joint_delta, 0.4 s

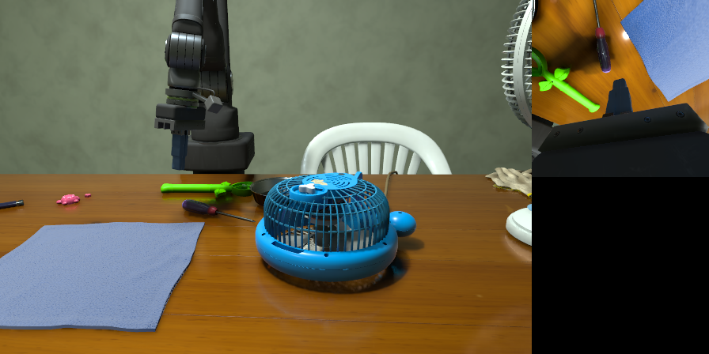R joints -6 27 110 -12 39 124, 451 17 112, 9 -12 -99, 95 -30 13, 0. Camera 1200 269 297, -96 -9 -27, -9 100 -2

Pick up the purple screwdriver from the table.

R619512557837428169540
